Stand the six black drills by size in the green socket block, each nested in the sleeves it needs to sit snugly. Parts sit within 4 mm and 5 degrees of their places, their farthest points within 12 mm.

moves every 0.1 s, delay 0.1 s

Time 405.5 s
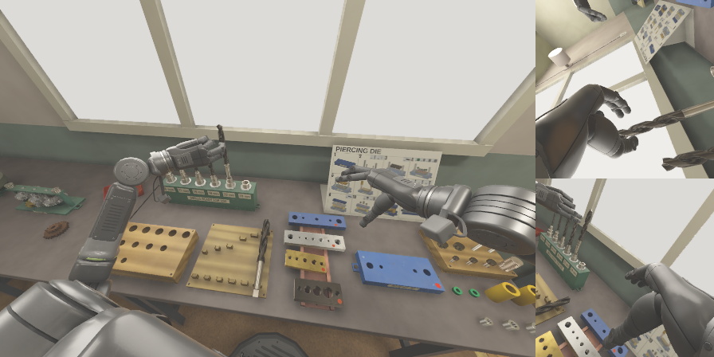C541 R547579324465588533468455584096t515488623i521606624m504606625r487607622l472604602e629557234 L452572375526518595405521522039t515480624i524427626m507426625r490460566l478461560e392610280 E521541

L501476499484492490500
L502478499485492490500
L502478500485492489500
L502478500484492489500
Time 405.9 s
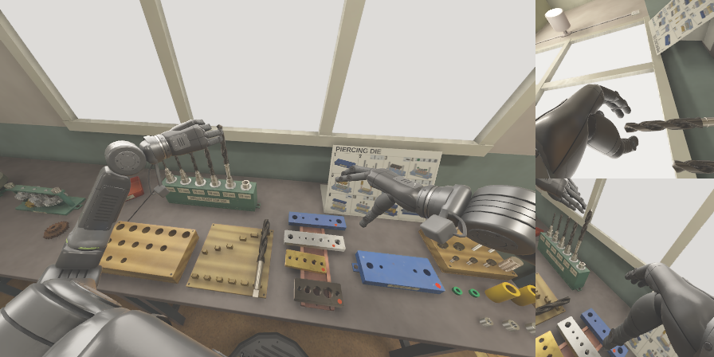C541 R547579324465588533468455584096t515488623i521606624m504606625r487607622l472604602e629557234 L452563375519535592407537505039t515480624i524427626m507426625r490460566l478461560e389603286 E521541

L502478501484492489500
L503479502484492489500
L504479503485492489500
L504480504485493489500
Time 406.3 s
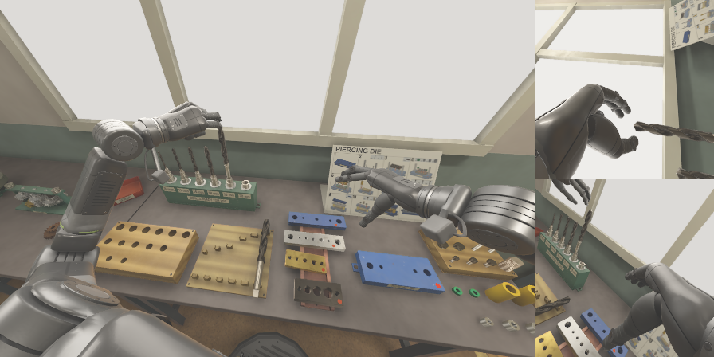C541 R547579324465588533468455584096t515488623i521606624m504606625r487607622l472604602e629557234 L453556375516552584415550485039t515480624i524427626m507426625r490460566l478461560e387594294 E521541

L505481506485493490500
L507483509484492490500
L509486512484492489500
L510491514485492489500
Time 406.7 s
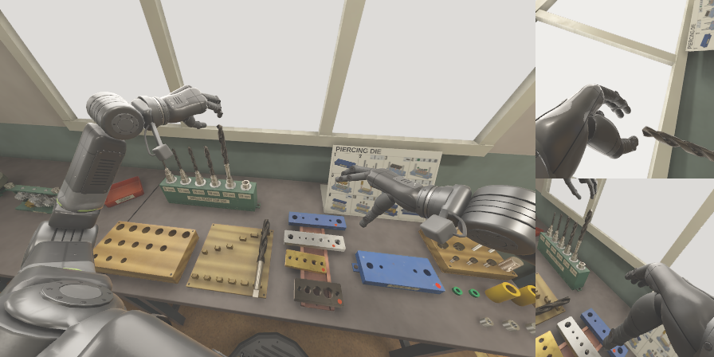C541 R547579324465588533468455584096t515488623i521606624m504606625r487607622l472604602e629557234 L455549378516567573425556465039t515480624i524427626m507426625r490460566l478461560e388584303 E521541

L512494516485492489500
L513496518485492490500
L513497519485493490500
L513498520485493490500
